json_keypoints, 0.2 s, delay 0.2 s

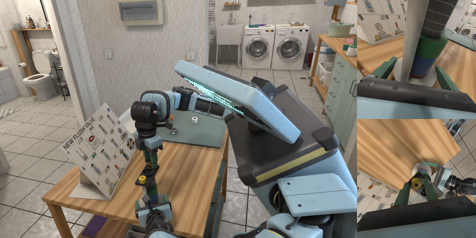R 497 -58 1006, 0 1 -100, -68 74 1, 36. L 508 -23 842, 29 -91 -31, -95 -31 1, 99. Base. Camera 327 641 1553, 7 -88 -47, -100 -5 -6
{"right": {"points": [496.9, -58.8, 1125.8, 515.6, -78.2, 1005.6, 477.9, -37.2, 1006.0]}, "left": {"points": [473.1, 86.2, 879.2, 450.9, -40.9, 842.9, 564.6, -4.2, 841.6]}, "base": [0.0, 0.0, 0.000]}

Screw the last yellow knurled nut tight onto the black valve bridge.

{"right": {"points": [497.1, -59.5, 1125.6, 500.6, -72.7, 1005.4, 493.0, -43.7, 1005.8]}, "left": {"points": [472.9, 86.2, 875.3, 455.8, -38.8, 837.8, 558.6, -5.8, 836.7]}, "base": [0.0, 0.1, 0.000]}
